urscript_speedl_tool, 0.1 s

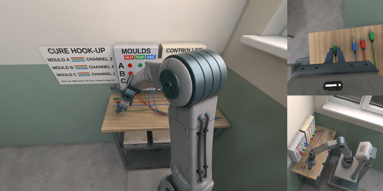R -155 498 438, -50 87 -2, -2 1 100, 13. Base. Camera 539, 0 65 76, 100 0 0

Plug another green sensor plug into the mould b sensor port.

speedl(in_tool([0.011, -0.026, -0.218, -0.50, 0.01, 0.91]), a=5)
rq_move(255)
set_base([0.000, 0.000, 0.00])
